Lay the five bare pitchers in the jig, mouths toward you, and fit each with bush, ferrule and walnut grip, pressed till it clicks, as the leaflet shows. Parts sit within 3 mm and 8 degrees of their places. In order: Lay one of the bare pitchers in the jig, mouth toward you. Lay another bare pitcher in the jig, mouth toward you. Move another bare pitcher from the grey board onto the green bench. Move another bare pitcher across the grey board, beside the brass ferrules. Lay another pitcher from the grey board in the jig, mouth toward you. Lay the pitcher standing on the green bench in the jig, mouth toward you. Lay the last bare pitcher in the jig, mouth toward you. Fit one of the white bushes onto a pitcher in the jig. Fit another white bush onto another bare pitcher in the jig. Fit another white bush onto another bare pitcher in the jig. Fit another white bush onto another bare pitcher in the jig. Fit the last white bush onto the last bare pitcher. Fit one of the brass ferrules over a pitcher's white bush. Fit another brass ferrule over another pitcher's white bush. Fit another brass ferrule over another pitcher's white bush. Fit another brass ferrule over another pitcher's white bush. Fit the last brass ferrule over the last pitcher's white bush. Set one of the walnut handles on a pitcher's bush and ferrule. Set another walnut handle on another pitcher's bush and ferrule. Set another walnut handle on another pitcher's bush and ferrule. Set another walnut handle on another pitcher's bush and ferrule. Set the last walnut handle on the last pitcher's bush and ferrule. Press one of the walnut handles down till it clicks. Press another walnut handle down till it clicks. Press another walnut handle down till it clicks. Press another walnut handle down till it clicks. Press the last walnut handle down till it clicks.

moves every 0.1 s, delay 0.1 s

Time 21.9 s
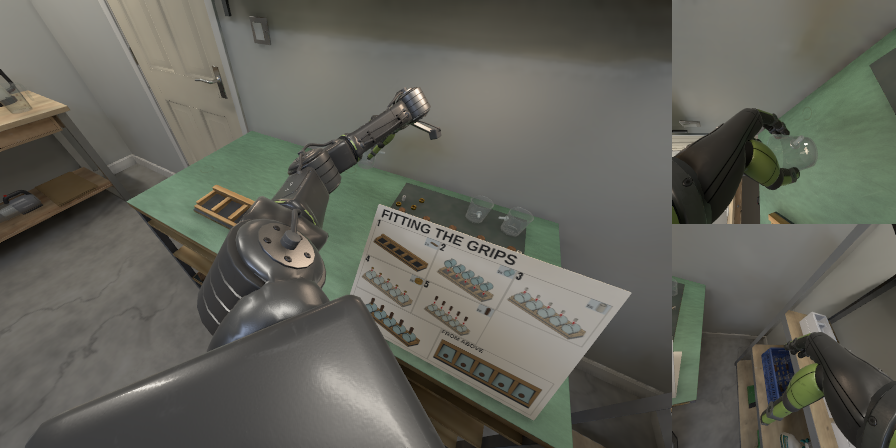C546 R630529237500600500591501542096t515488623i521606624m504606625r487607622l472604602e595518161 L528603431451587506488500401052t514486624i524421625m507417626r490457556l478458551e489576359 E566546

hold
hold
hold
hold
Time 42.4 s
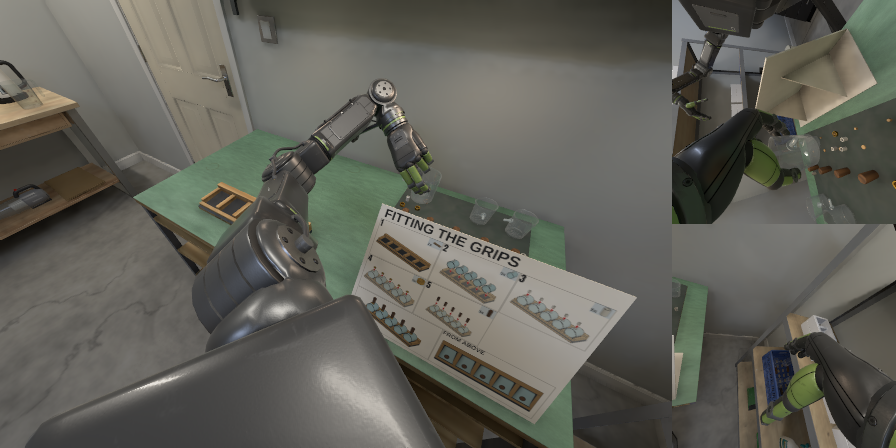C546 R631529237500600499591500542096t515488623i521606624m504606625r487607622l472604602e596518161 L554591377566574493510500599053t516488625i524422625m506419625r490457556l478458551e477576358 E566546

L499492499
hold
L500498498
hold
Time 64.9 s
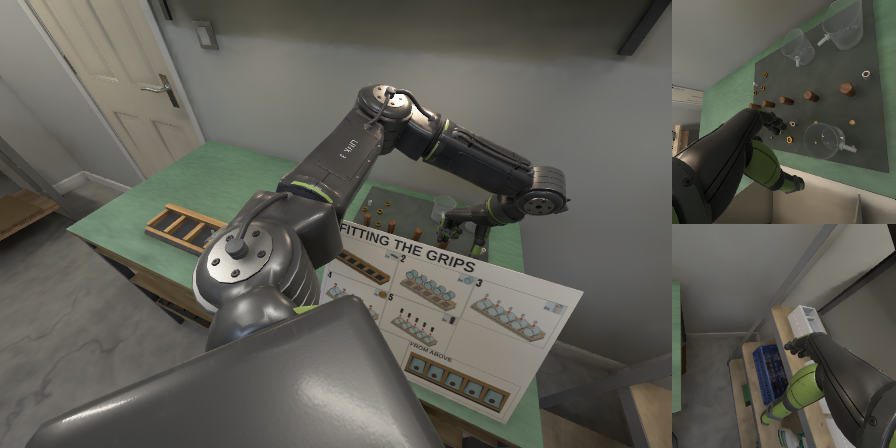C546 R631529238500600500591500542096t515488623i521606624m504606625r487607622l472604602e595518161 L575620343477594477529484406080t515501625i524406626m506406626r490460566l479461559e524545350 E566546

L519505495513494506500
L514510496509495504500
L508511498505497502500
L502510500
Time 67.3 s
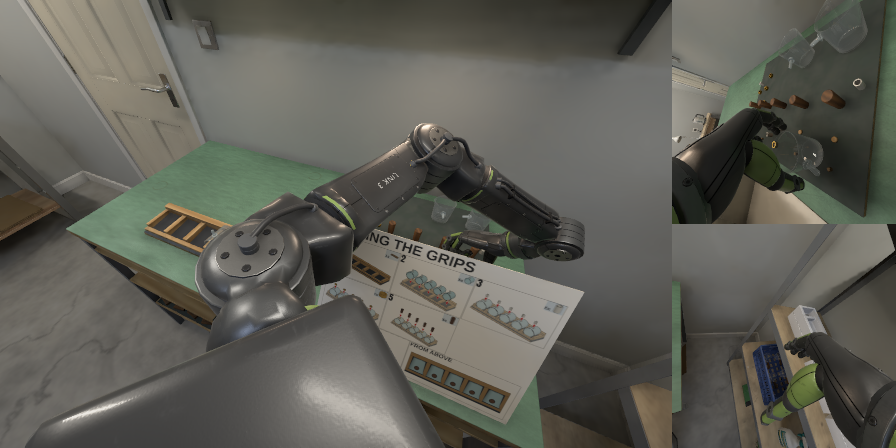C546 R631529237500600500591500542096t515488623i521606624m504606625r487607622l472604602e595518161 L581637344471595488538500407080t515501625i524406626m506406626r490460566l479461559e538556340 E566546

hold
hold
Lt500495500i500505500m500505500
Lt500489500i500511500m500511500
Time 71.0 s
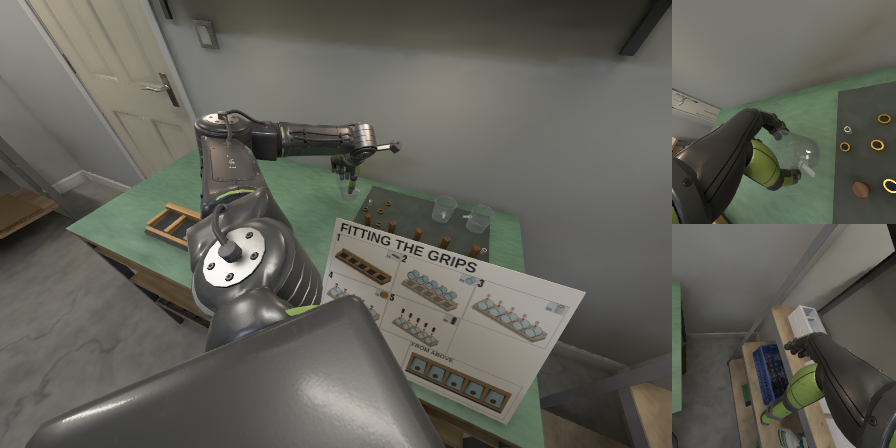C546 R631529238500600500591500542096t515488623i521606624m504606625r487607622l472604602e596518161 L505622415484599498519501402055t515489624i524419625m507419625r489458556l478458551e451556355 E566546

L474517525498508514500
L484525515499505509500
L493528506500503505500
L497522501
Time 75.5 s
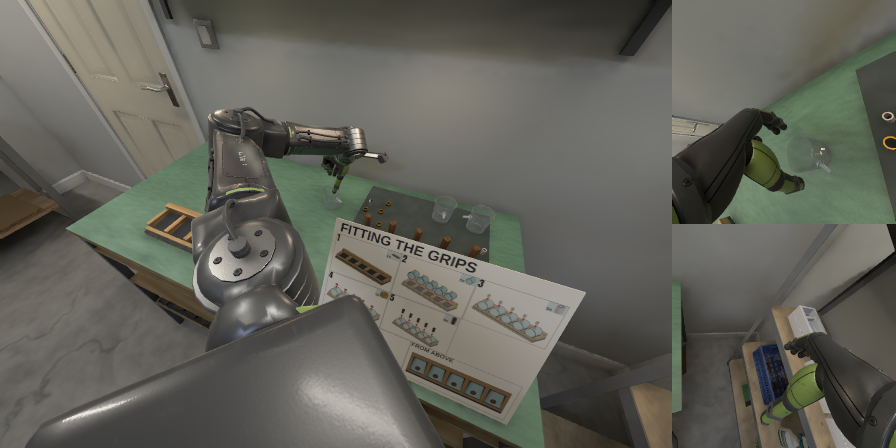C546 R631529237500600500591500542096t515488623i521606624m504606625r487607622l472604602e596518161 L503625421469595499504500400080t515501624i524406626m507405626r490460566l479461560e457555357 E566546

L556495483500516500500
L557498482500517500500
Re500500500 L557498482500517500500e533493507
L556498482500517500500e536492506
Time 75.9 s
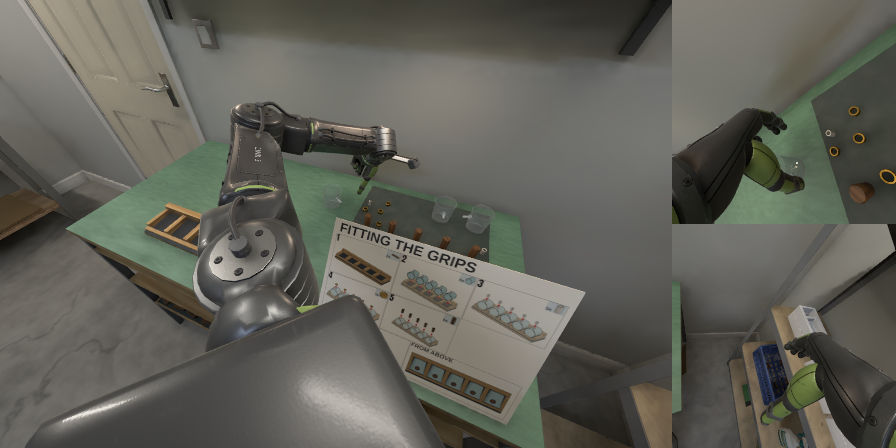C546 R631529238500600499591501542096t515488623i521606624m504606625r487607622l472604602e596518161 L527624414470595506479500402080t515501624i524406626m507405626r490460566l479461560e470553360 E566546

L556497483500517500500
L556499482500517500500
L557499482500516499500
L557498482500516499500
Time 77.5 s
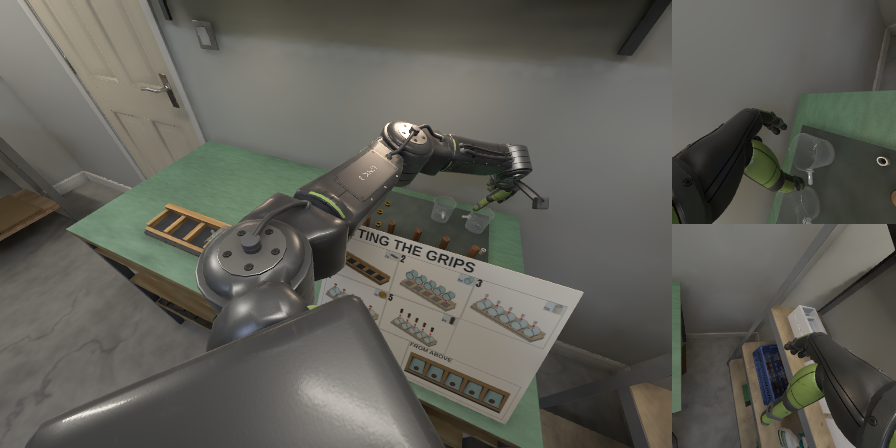C546 R631529237500600500591500542096t515488623i521606624m504606625r487607622l472604602e595518161 L614626391486595527411500454080t515501624i524406626m507405626r490460566l479461560e529559347 E566546

L499502499
hold
L499500499
hold
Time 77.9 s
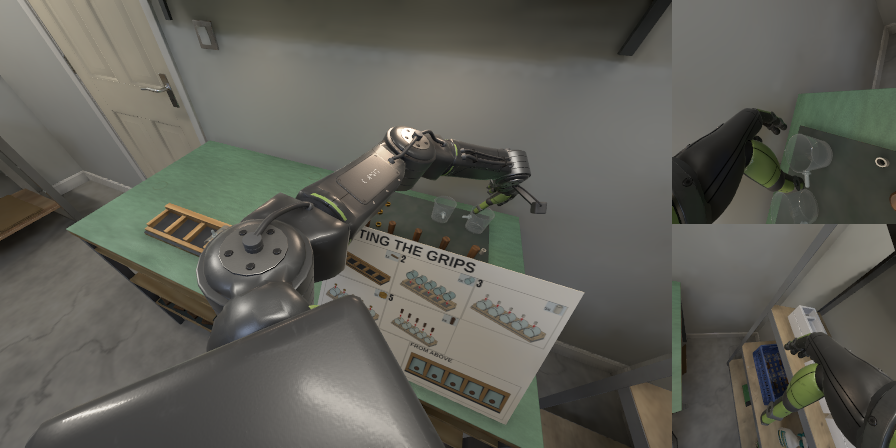C546 R631529237500600500591500542096t515488623i521606624m504606625r487607622l472604602e595518161 L615627390486595528411500455080t515501624i524406626m507405626r490460566l479461560e529560346 E566546

hold
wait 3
L498498500
hold
L498498499
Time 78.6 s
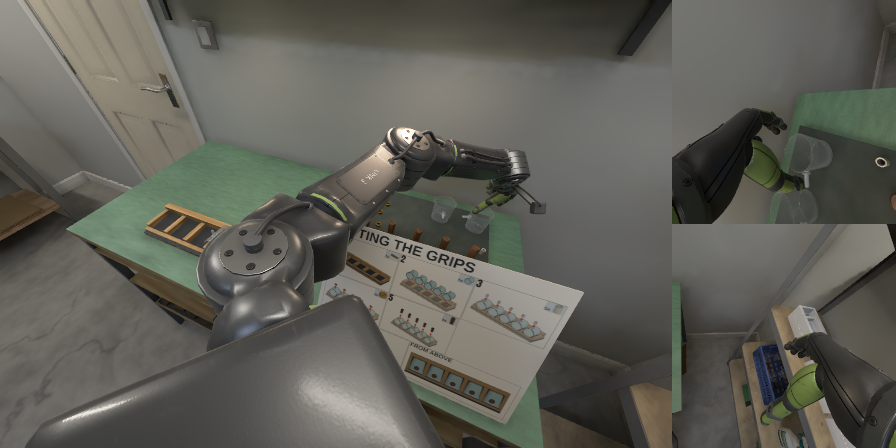C546 R631529237500600500591500542096t515488623i521606624m504606625r487607622l472604602e595518161 L615628391486595528411500455080t515501624i524406626m507405626r490460566l479461560e529560346 E566546

hold
hold
L498506499500498500500e507503496
L499514500500497500500e507507492
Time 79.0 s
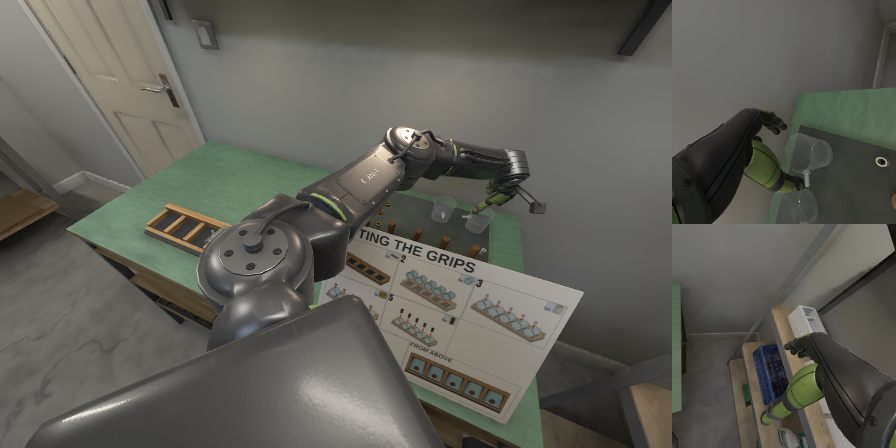C546 R631529237500600500591500542096t515488623i521606624m504606625r487607622l472604602e595518161 L615629391485595527411500454080t515501624i524406626m507405626r490460566l479461560e530560346 E566546

L499517500e509512493
L499517499e507512493
L499514499
L499509498
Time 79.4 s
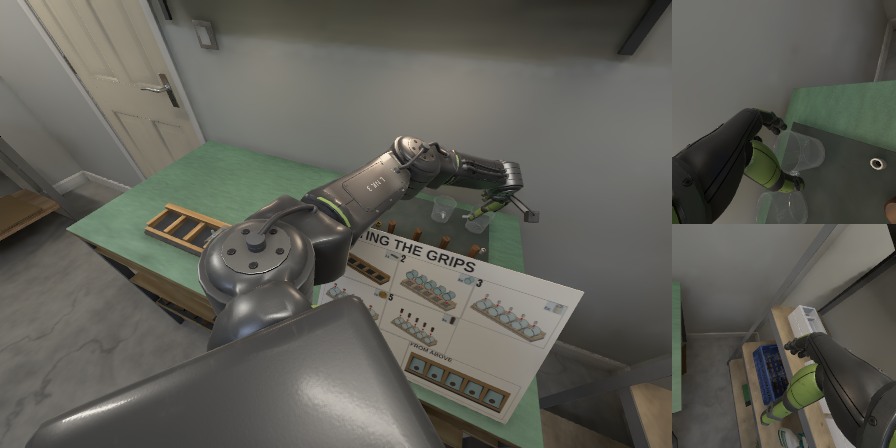C546 R631529237500600500591500542096t515488623i521606624m504606625r487607622l472604602e595518161 L615637391485595527412500452080t515501624i524406626m507405626r490460566l479461560e532564344 E566546

L498504498
hold
hold
Lt500494500i500505500m500505500
Lt500488500i500511500m500511500
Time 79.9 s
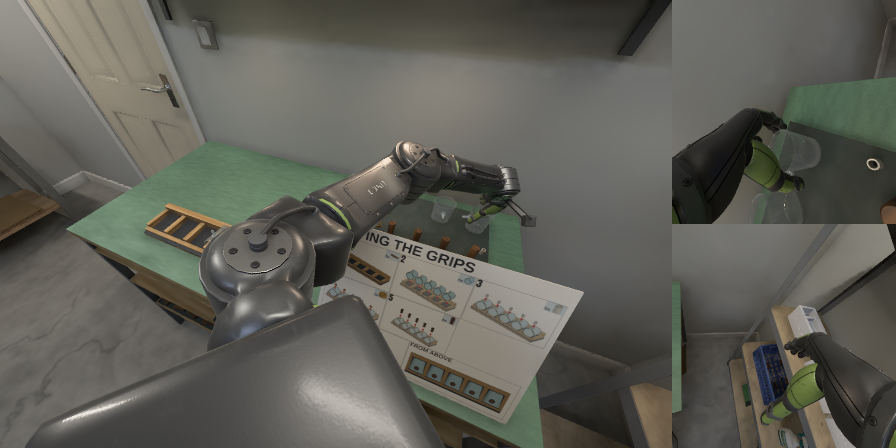C546 R631529237500600500591500542096t515488623i521606624m504606625r487607622l472604602e595518161 L615638391485595527412500452080t515500624i524406626m507406626r490460566l479461560e532565343 E566546

Lt500488500i500511500m500511500
Lt500489500i500511500m500512500
Lt500490500m500512500
Lt500489500i499504500m500505499r500500499l500500499
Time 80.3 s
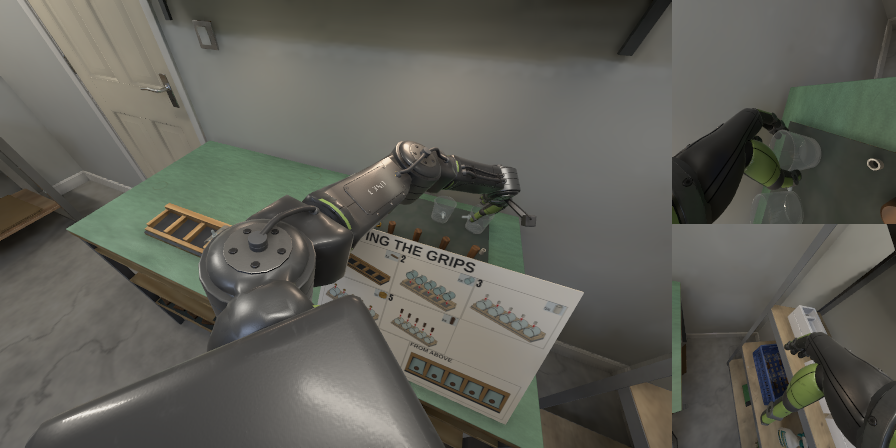C546 R631529237500600500591500542096t515488623i521606624m504606625r487607622l472604602e595518161 L615638391485595527412500452058t515490625i524417626m507417626r490460566l479461560e532565343 E566546

L499499499t501475496i499509499m499509497r500500497l500500497
Lt503463492i499515498m499514495l501500497
Lt503465492r500500497
Lt503465491i499519497m500519495r500500497l501499497
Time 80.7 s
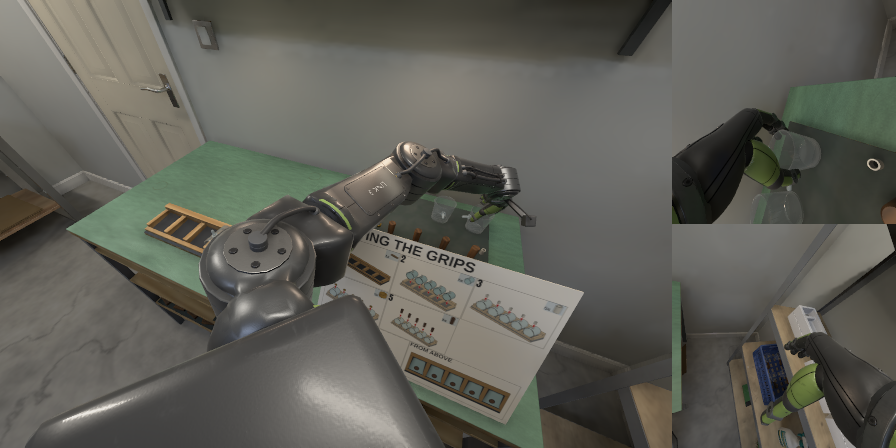C546 R631529237500600500591500542096t515488623i521606624m504606625r487607622l472604602e595518161 L615638391485595527412500452056t515487625i524417626m506417625r490460563l479461557e532565343 E566546

hold
Li498519497r500500497l500500498
Lr500499497l500500498
L498496498
L498488499
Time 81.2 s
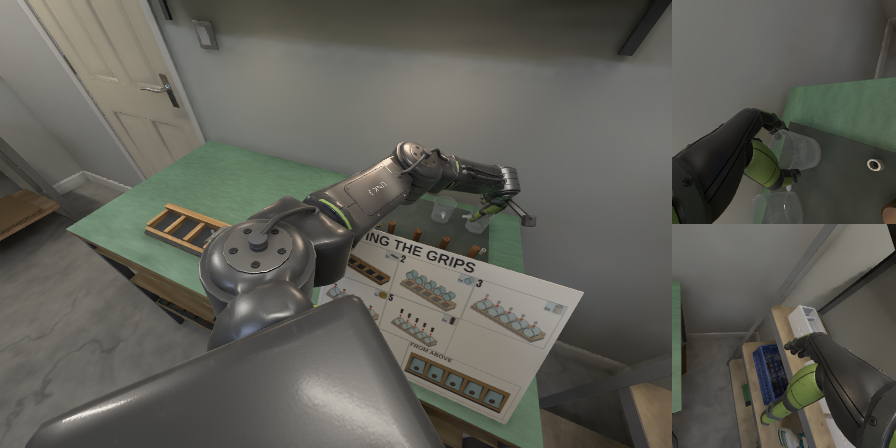C546 R631529237500600500591500542096t515488623i521606624m504606625r487607622l472604602e595518161 L615638391485595527412500452055t515488624i524418625m506417625r490460559l479460553e532565343 E566546

L498476499r500499498l500499498
L498461498
L496450500500498500500
Re500500501 L485449503500493500500r499499499l500499499e485471511
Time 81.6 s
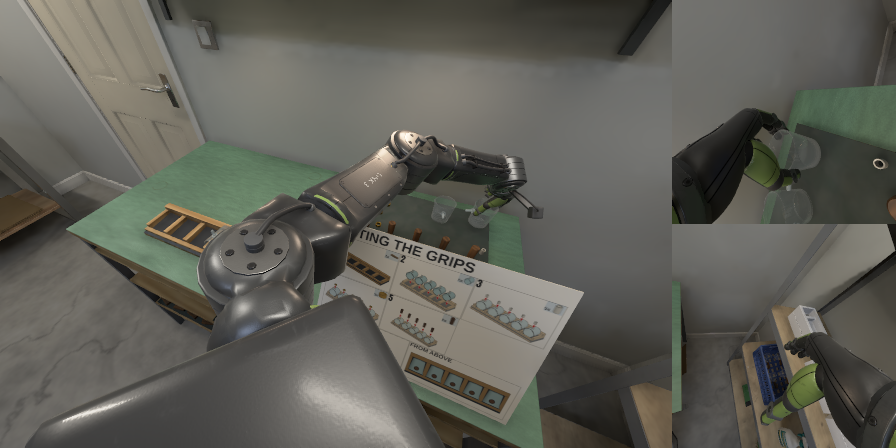C546 R631529237500600500591500542096t515488623i521606624m504606625r487607622l472604602e595518161 L614626391485595527412500452055t515488624i524418625m506417625r490459557l478459551e528556347 E566546

L471455506500488500500e477471514
L456473511499482500500e471480516
L446491515499477500500e468488515
L441500517500474500500
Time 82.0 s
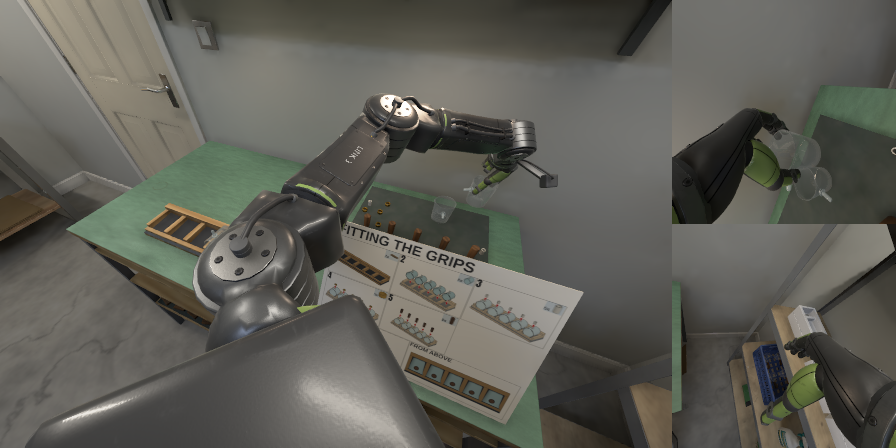C546 R631529237500600500591500542096t515488623i521606624m504606625r487607622l472604602e595518161 L600611395480595523425500434055t515488624i524418625m506417625r490458556l478458551e515547355 E566546

L441501517500474501500
L441501517499474501500
L442502516499475501500
L446507514500477501500
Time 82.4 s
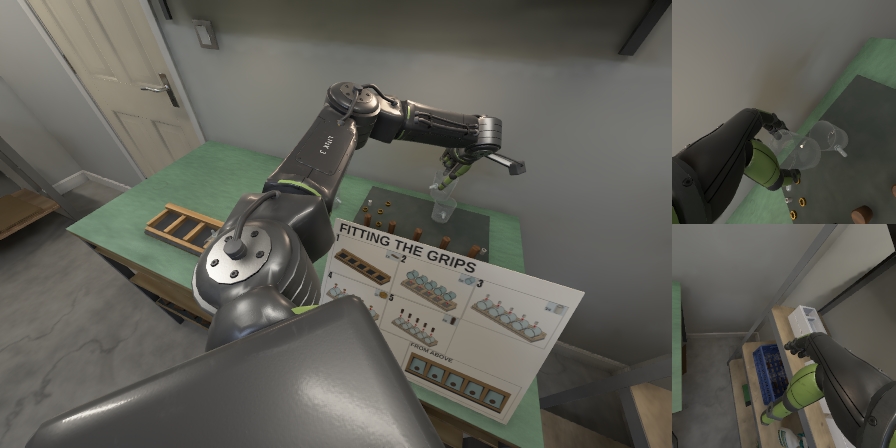C546 R631529237500600500591500542096t515488623i521606624m504606625r487607622l472604602e595518161 L574611402473595514455500411055t515488624i524418625m506417625r490458556l478458551e500546359 E566546

L453514512500480501500e481505504
L465525509500485501500e491507502
L478532506500490500500t504464491r500499500e500510501
L488535503500494500500
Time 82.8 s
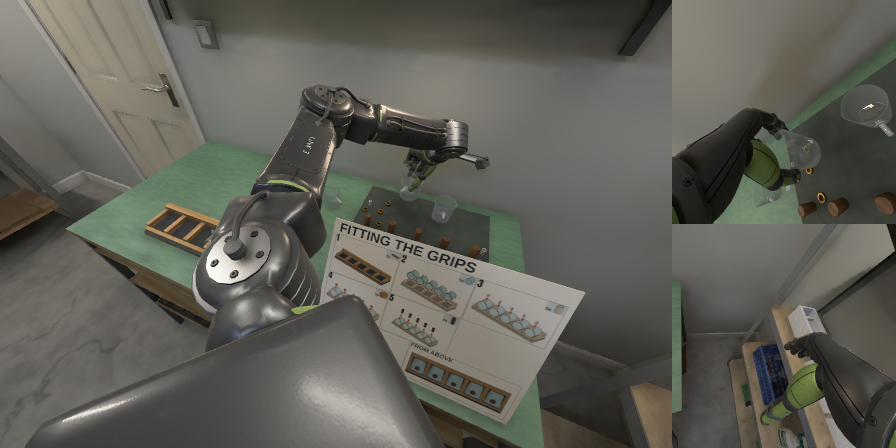C546 R631529238500600500591500542096t515488623i521606624m504606625r487607622l472604602e596518161 L557620407470595506480500402055t515488624i524418625m506417625r490458556l478458551e495549360 E566546

L495533500
L498523498
L499513498
L500506499
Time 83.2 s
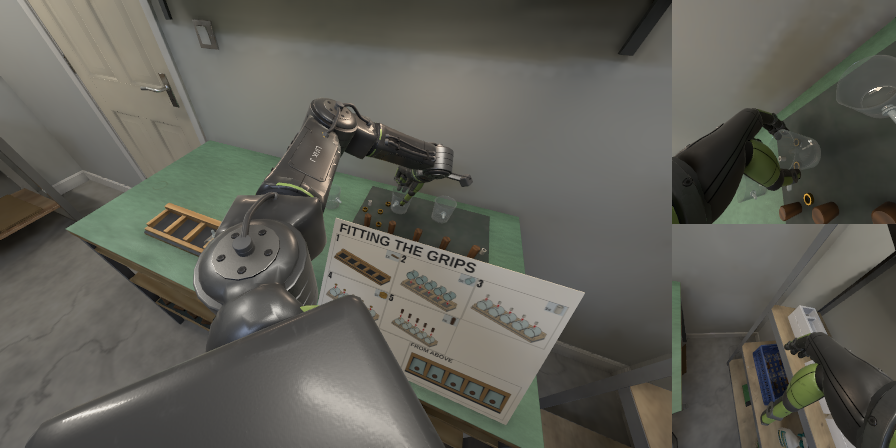C546 R631529237500600499591501542096t515488623i521606624m504606625r487607622l472604602e595518160 L554633407470595505484500401055t515488624i524418625m506418625r490457556l478458551e497554360 E566546

L500502499
hold
hold
hold
hold
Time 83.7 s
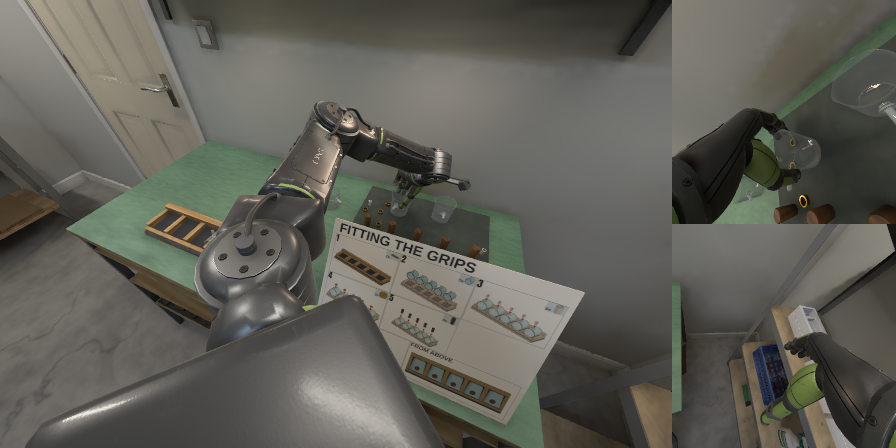C546 R631529237500600499591500542096t515488623i521606624m504606625r487607622l472604602e595518161 L554634407470595505484500401055t515488624i524418625m506418625r490457556l478458551e497555360 E566546

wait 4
L500498498
hold
hold
hold
L499503499
L499508499
L500507499
L501503498
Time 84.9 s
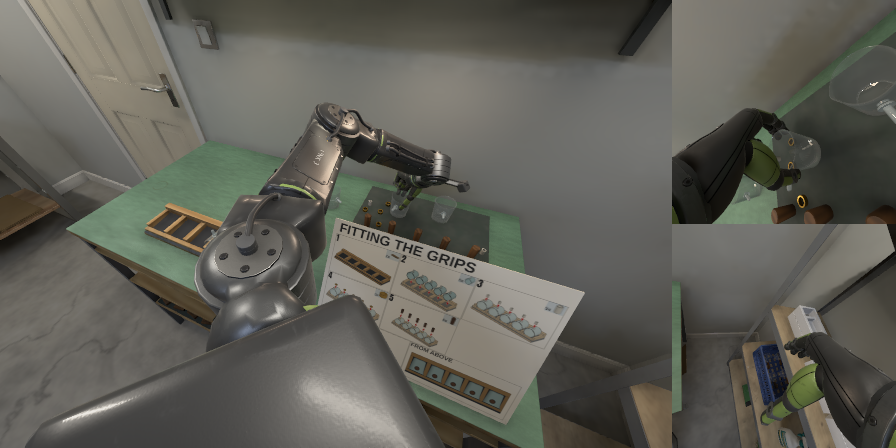C546 R631529237500600500591500542096t515488623i521606624m504606625r487607622l472604602e596518161 L554637407470595505484500401055t515488624i524418625m506418625r490457556l478458551e498556360 E566546

L500501498
L499501499t502473495i498514498m500514497
L499500499t501491500i499505500m500505500
Lt500501500i500499500m500499500
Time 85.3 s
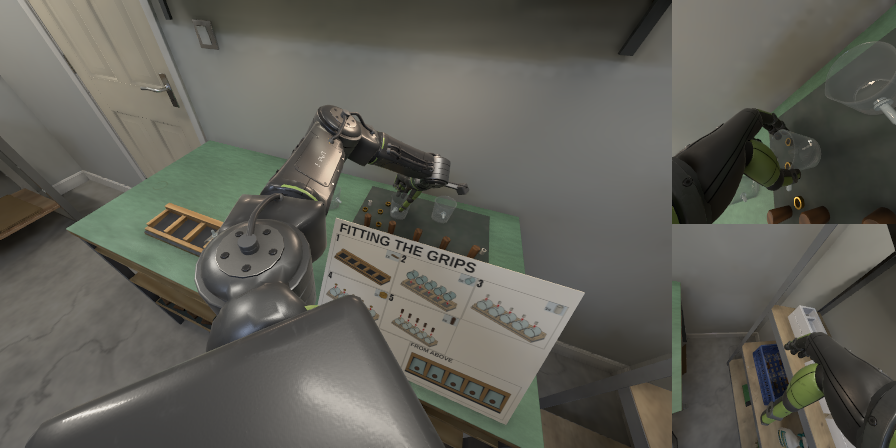C546 R631529238500600500591500542096t515488623i521606624m504606625r487607622l472604602e596518161 L555638407470595505484500401056t515488624i524418625m506417625r490457556l478458551e499556360 E566546

Lt500503500i500497500m500497500
Lt500504500i500495500m500495500
Lt501515499i500485499m500486499r500501502l500501504
Lt500512500i500489500m500490500r500502506l500501503
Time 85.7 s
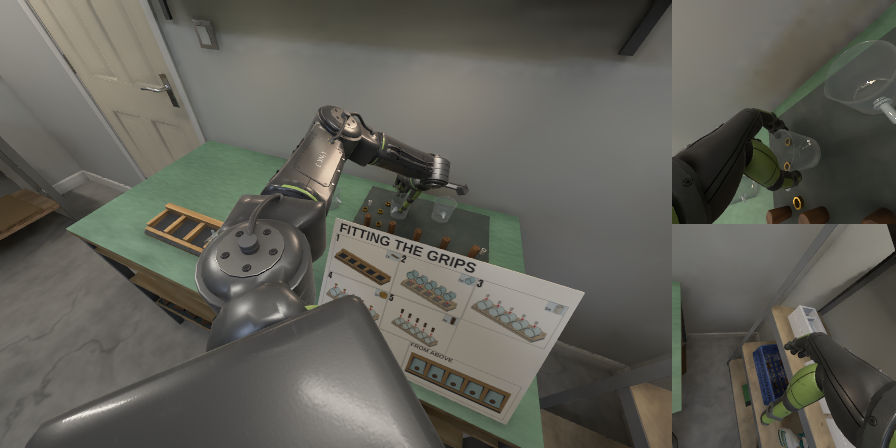C546 R631529238500600499591500542096t515488623i521606624m504606625r487607622l472604602e595518161 L554638407470595505484500401070t515495624i524410625m506410625r490457557l478459551e499556360 E566546

Lt500507500i500495500m500495500r500501504l501502505
Lt500499500i500502500m500501500l500500503
Lt500498500r500500502l500499503
Ll500500503
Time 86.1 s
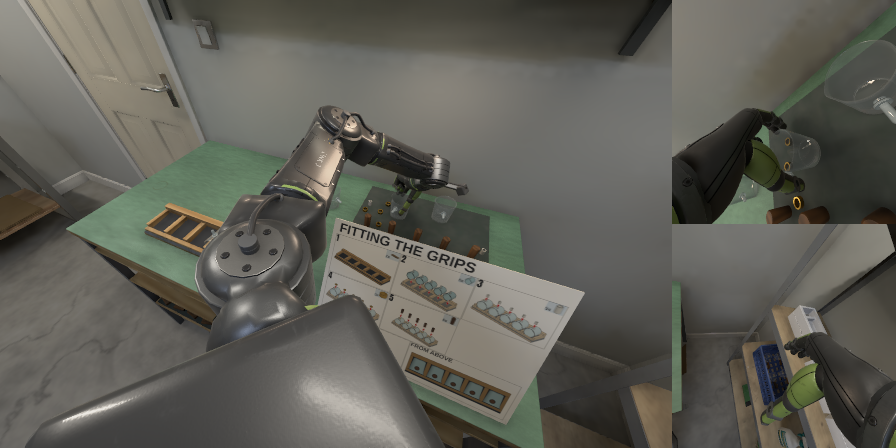C546 R631529238500600500591500542096t515488623i521606624m504606625r487607622l472604602e596518161 L554638407470595505484500401081t515501624i524406625m506405625r490459561l478460556e499556360 E566546

Lr500500502
Lr500500502
L499497498r500500502
L499489498r500500502
L500479499l501501501
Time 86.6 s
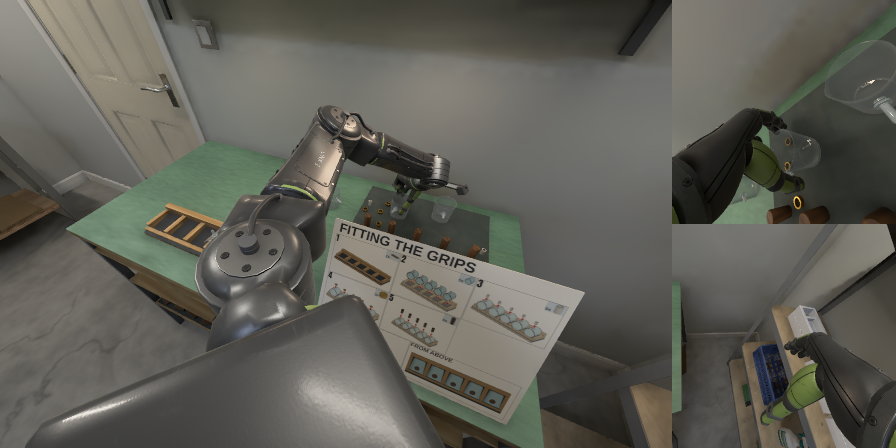C546 R631529238500600499591500542096t515488623i521606624m504606625r487607622l472604602e595518161 L554636407470595505484500401080t515501624i524406625m506405625r490459565l478460559e498556360 E566546

L501471499500501500500r500501501
L501468498501503501500r500501501e496487501
L507478496503511502500e498488500
L514491494505519503500e500495500
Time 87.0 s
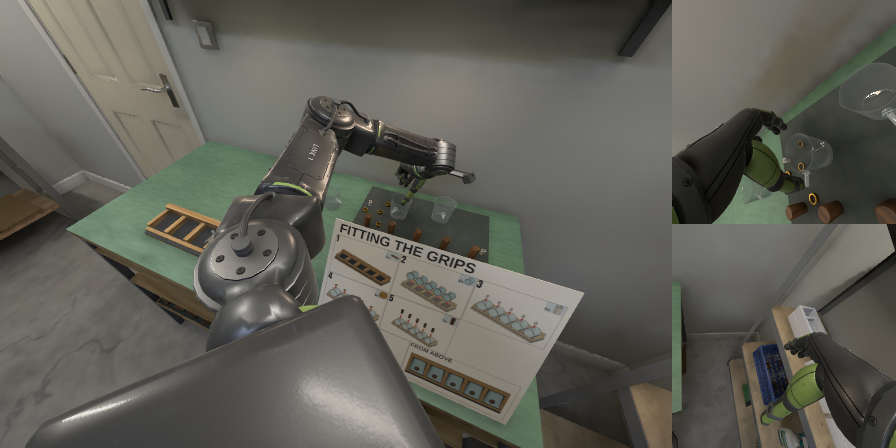C546 R631529237500600500591500542096t515488623i521606624m504606625r487607622l472604602e596518161 L556626407469595509476502403080t515501624i524406625m506405625r490460566l479461560e495551360 E566546

L517499493506523504500
L518499493506525504500
L517500493507526504500
L517499493507526504500
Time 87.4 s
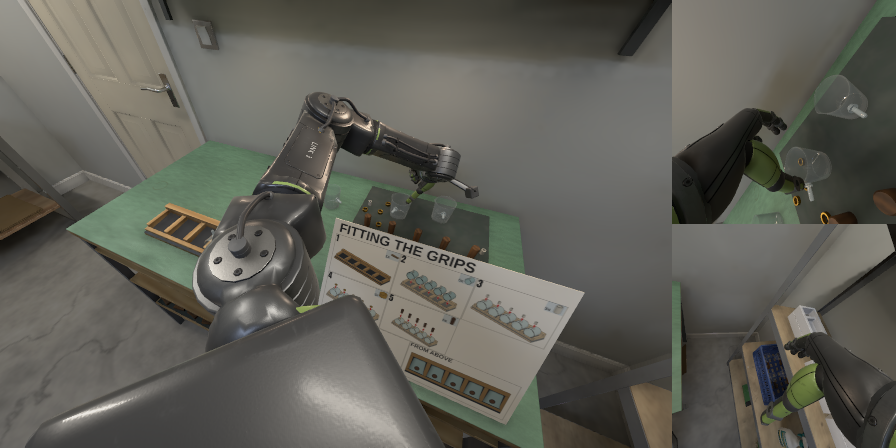C546 R631529238500600500591500542096t515488623i521606624m504606625r487607622l472604602e595518161 L564626405470591530442507419080t515501624i524406625m506405625r490460566l479461560e494551361 E566546

L517499493506526504500
L517499493506526504500
L517499493507526504500
L517499493507525504500
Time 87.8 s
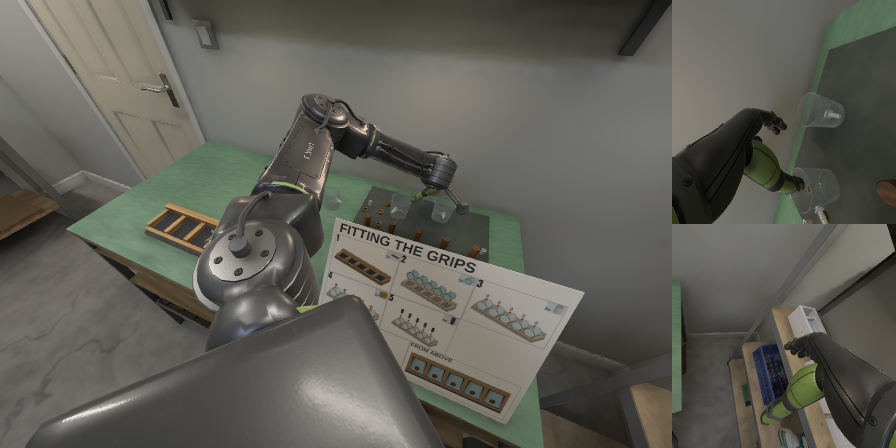C546 R631529238500600500591500542096t515488623i521606624m504606625r487607622l472604602e596518161 L573626403480585548414509449080t515501624i524406625m506405625r490460566l479461560e492552361 E566546

L516499494506525504500
L516499494506526503500
L516498495506525503500
L515499495506524504500
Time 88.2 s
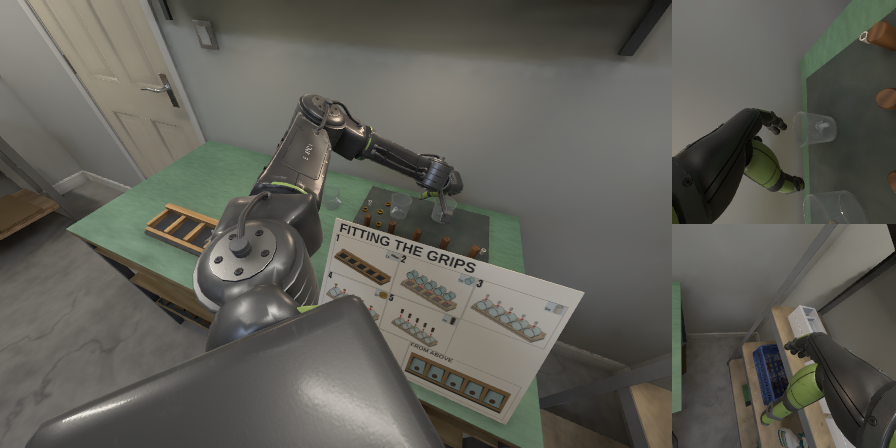C546 R631529238500600500591500542096t515488623i521606624m504606625r487607622l472604602e596518161 L581626402496580560401506486080t515501624i524406625m506405625r490460566l479461560e491552361 E566546

L514498495505522503500e502502500
L512499496505518502500e503504500
L509500496504515502500e505503500
L507500497503512502500e504501499
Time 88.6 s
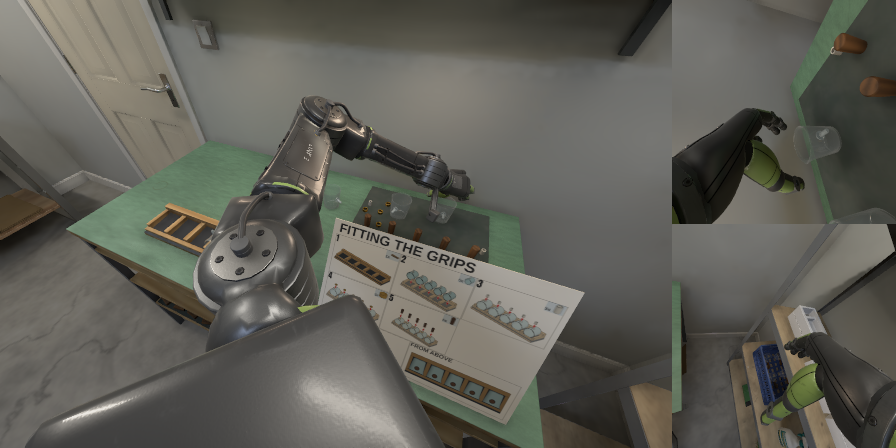C546 R631530238500600500591500542096t515488623i521606624m504606625r487607622l472604602e596518161 L587626400511575565401501516080t515501624i524406625m506405625r490460566l479461560e492553361 E566546

L504504498502507501500
L501507498500503500500
L500506498
L500503499
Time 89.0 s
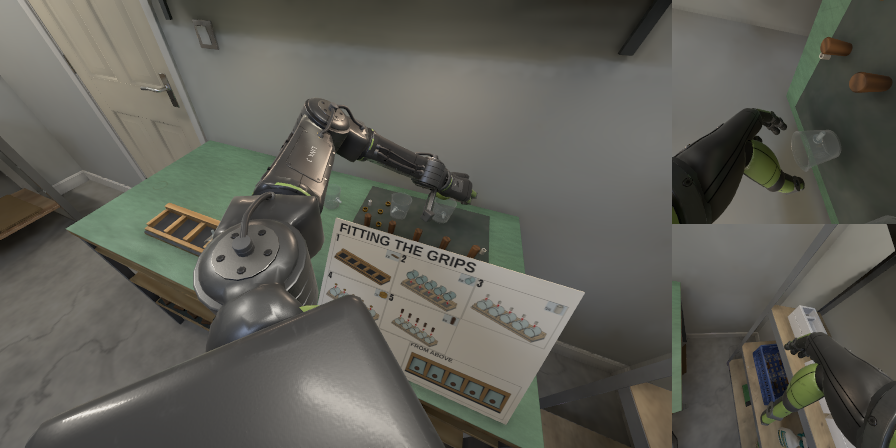C546 R631529237500600500591500542096t515488623i521606624m504606625r487607622l472604602e595518161 L588629400515575565403500523080t515501624i524406625m506405625r490460566l479461560e493554361 E566546

hold
hold
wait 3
L500506499501502500500
L500514499
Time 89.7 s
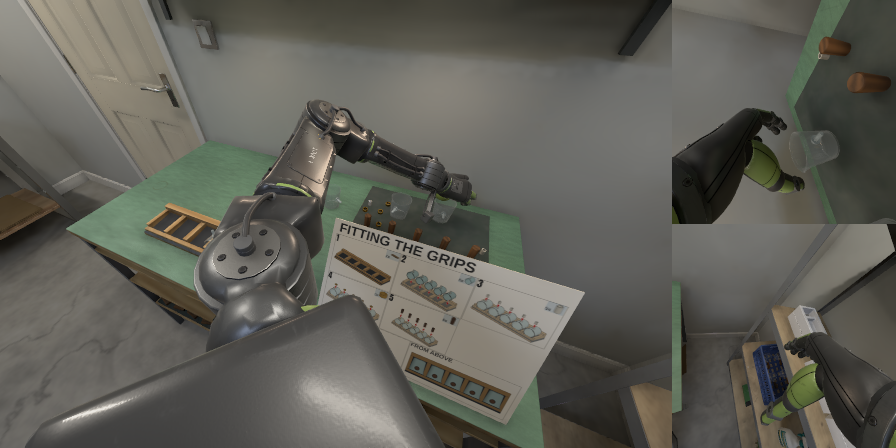C546 R631529238500600500591500542096t515488623i521606624m504606625r487607622l472604602e596518161 L588629400515575565403500523080t515501624i524406625m506405625r490460566l479461560e494555361 E566546

L500519499500502500500
L500518500
L500514499
L499510498
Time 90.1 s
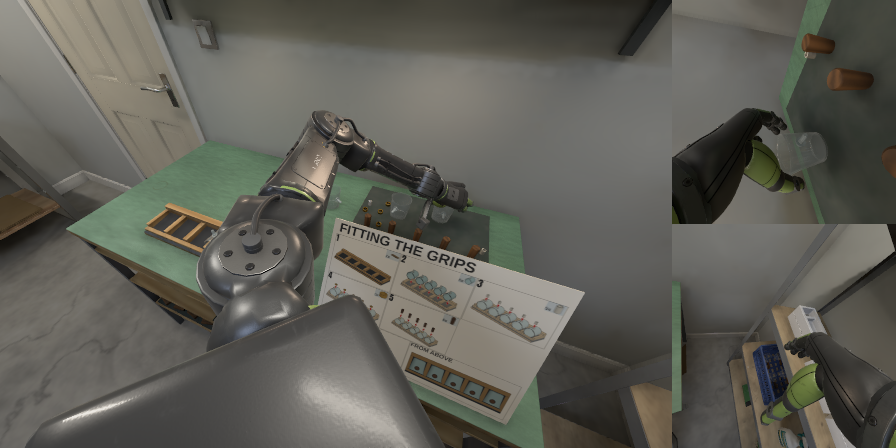C546 R631529238500600500591500542096t515488623i521606624m504606625r487607622l472604602e595518161 L589638400517575565403500525080t515501624i524406625m506405625r490460566l479461560e496561360 E566546

L499504499
L499500499
hold
Lt500494500i500507500m500506500
Lt500488500i500513500m500512500
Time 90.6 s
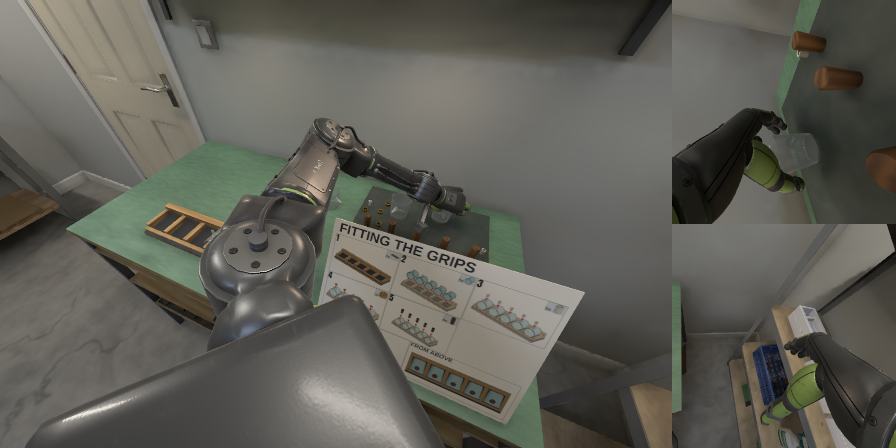C546 R631529238500600500591500542096t515488623i521606624m504606625r487607622l472604602e595518161 L589640400517574565403500525080t515501624i524406625m506406625r490460566l479461560e496562360 E566546

Lt500488500i500513500m500512500
Lt500488500i500513500m500512500
Lt500489500i500505500m500499500
Lt500494500i500502500m500502500
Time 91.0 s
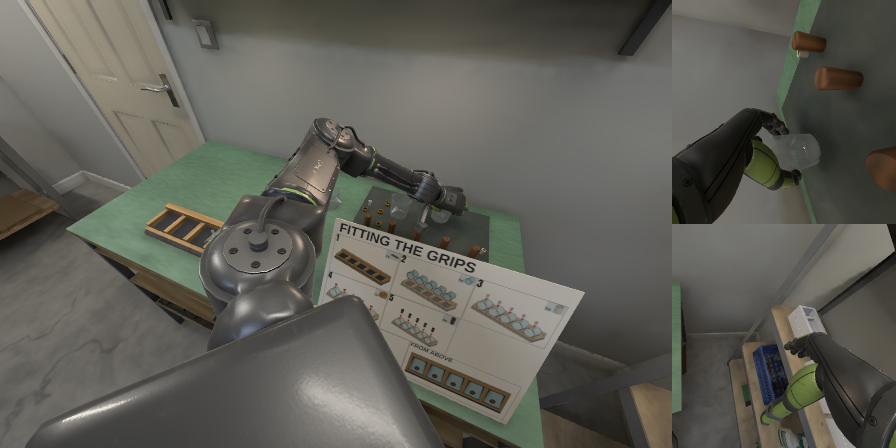C546 R631529238500600500591500542096t515488623i521606624m504606625r487607622l472604602e595518161 L589640400517574565403500525057t515490624i524421625m506418626r490460566l479461560e496562360 E566546

Lt501480498i499507499m500508498r500500497l500500498
Lt503469494i498515498m499517496l501500497
Lt503467492i498517497m499518495r500500497
Lt503465491i498519497m499520495r500500497l501499497
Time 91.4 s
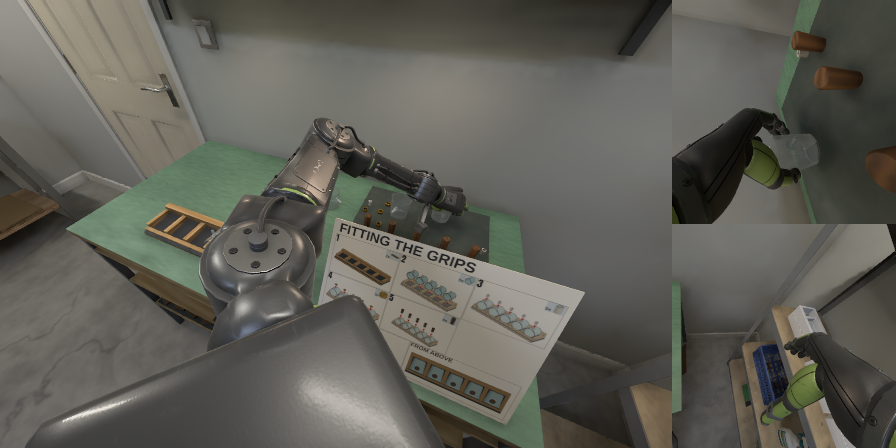C546 R631529238500600500591500542096t515488623i521606624m504606625r487607622l472604602e595518161 L588640400517574565403500525054t515487625i524420625m506417625r490460563l479461557e496562360 E566546

Lr500500497
Lr500500497l500500498
Lr500499497l500500498
L500497499
L500488499r500499497l500499498
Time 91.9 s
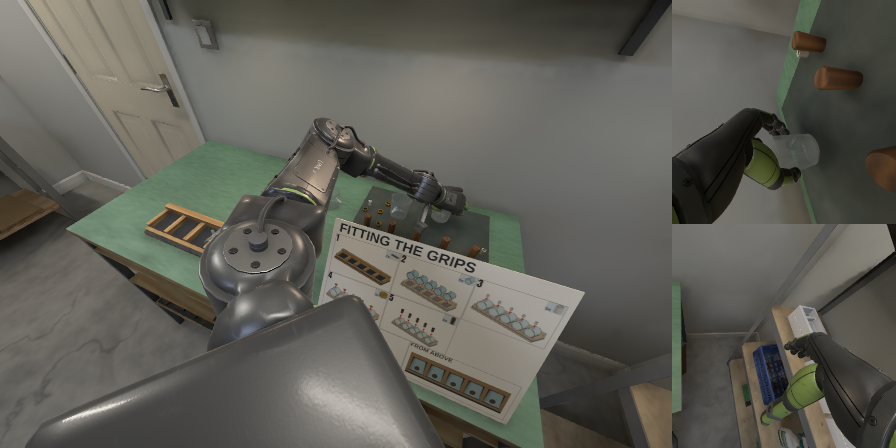C546 R631529238500600500591500542096t515488623i521606624m504606625r487607622l472604602e595518161 L588640400517574565403500525053t516487624i524421625m506418625r490459559l479460554e496562360 E566546

L499476499
L499462499
L497453499500499500500t501465491r500499499l500499499
L488455501499495498500e480481502
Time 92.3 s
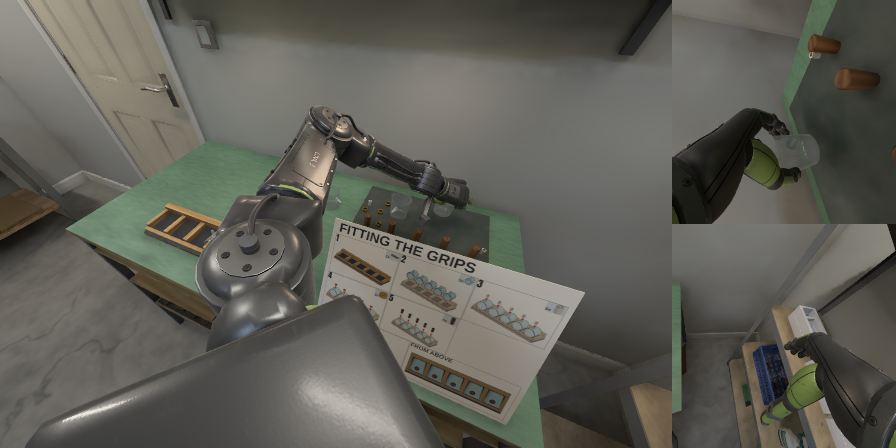C546 R631529237500600499591500542096t515488623i521606624m504606625r487607622l472604602e595518161 L589628400517574565403500525053t516487625i524421625m505418625r490459557l478460552e493551361 E566546

L479464503498492496500
L481477503498493497500r499499499l500499499
L490487501499496498500
L497494500
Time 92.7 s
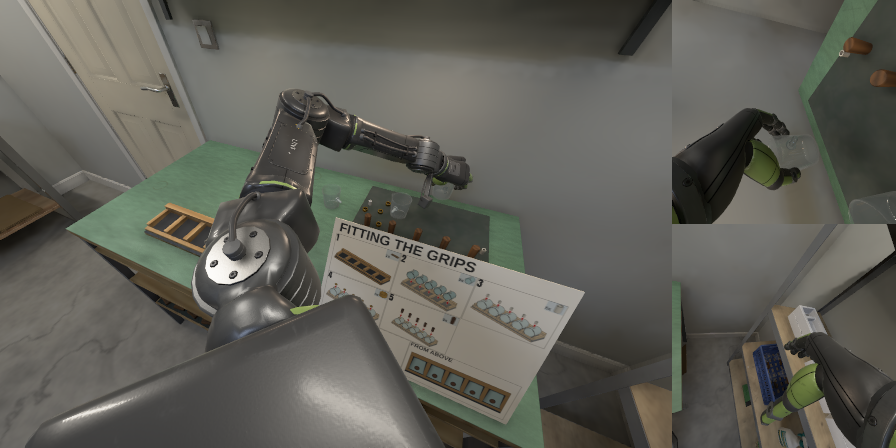C546 R631529237500600500591500542096t515488623i521606624m504606625r487607622l472604602e596518161 L582615402514575564401505516053t515487624i524421625m505418625r490458556l478458551e483550361 E566546

L500497499500499500500
L500498498
hold
hold
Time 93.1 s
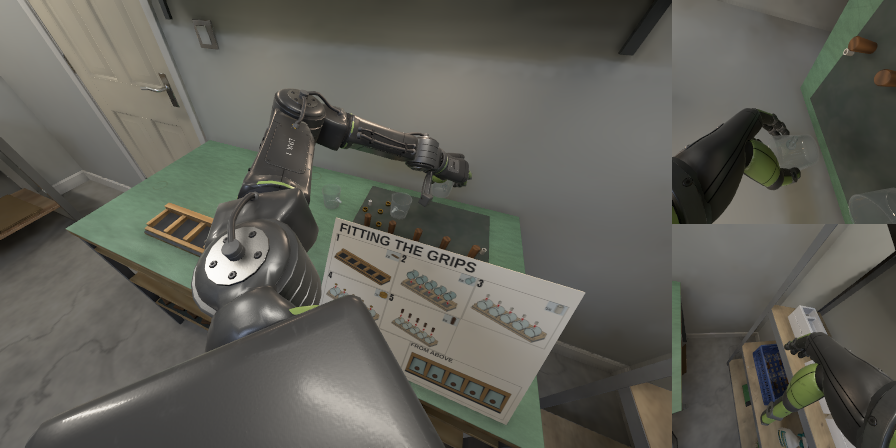C546 R631529238500600499591501542096t515488623i521606624m504606625r487607622l472604602e595518161 L581614402513575564401505515053t515487624i524421625m505418625r490457556l478458551e482549361 E566546

Le499504500
Le497511501
Le497514501
Re501501501 Le498513500
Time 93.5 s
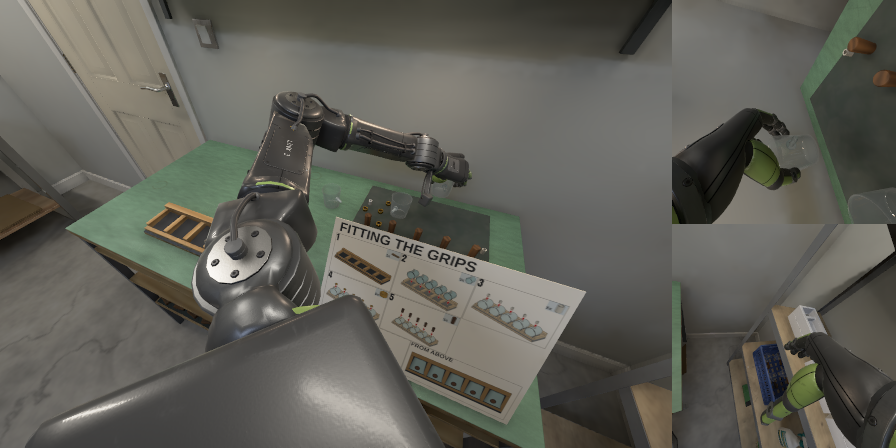C546 R631529238500600500591500542096t515488623i521606624m504606625r487607622l472604602e596518161 L581614402513575564401505514053t515487624i524421625m505418625r490457556l478458551e481553361 E566546

Le498513499
Le498513499
L499499498e497512499
Le499513499
